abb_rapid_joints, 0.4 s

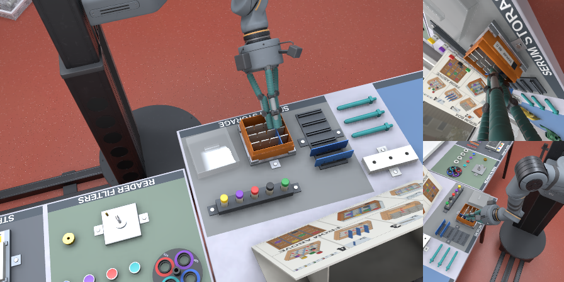R joints -35 94 69 120 45 -65 112, 336 -375 57, 1 -75 -66, -2 66 -75, 9. Torso joints 778. Camera 88 -939 924, 8 54 -84, 97 -24 -6
MoveAbsJ [-34.7,93.7,68.6,119.5,45.3,-65.3,112.1], vmax, fine, tool0;
g_MoveTo 9.2;
Set_torso [777.7];

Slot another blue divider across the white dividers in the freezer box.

MoveAbsJ [-34.0,99.9,62.1,126.3,30.7,-66.6,109.9], vmax, fine, tool0;
g_MoveTo 14.3;
